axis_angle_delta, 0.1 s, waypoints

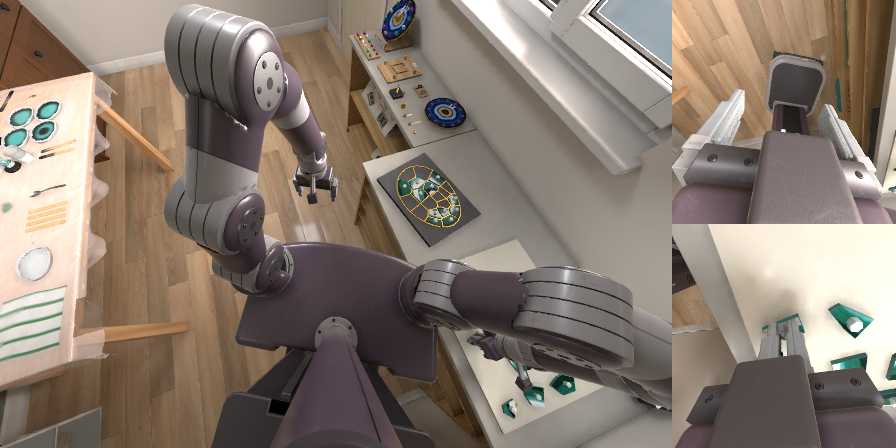R -9 -451 793, 0 1 -100, 52 -86 0, 12. L 326 126 965, 0 0 -100, 0 -100 0, 94. Base. Camera -5 8 1588, 36 6 -93, 17 -99 0

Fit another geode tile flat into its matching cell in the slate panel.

right position: 0.4 0.1 2.8; rotation: 0.45 0.49 0.74 0.6; gripper: 0.0
left position: 0.0 0.0 0.0; rotation: -1.00 -0.08 -0.02 0.1
base: 0.0 0.0 0.0
